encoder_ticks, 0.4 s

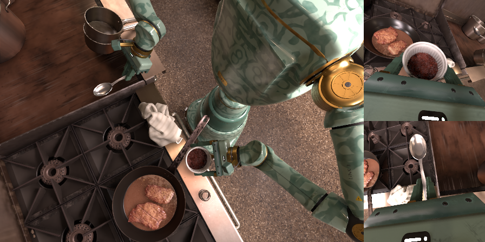R joints 91 47 -111 128 63 -85 116, 444 -177 1156, 60 3 -80, 5 -100 0, 10. L joints 68 72 -118 136 -17 -51 126, 371 207 1118, 78 -41 -47, -35 -91 21, 88. Torso joints 540. Camera 451 241 1907, -13 -22 -97, -87 48 1
3081,2587,789,3508,2760,1086,3373,10,2818,2869,707,3600,1856,1465,3485,88,540

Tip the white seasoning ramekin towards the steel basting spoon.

3133,2668,795,3532,2819,1163,3184,0,2815,2818,785,3565,1778,1551,3679,76,540
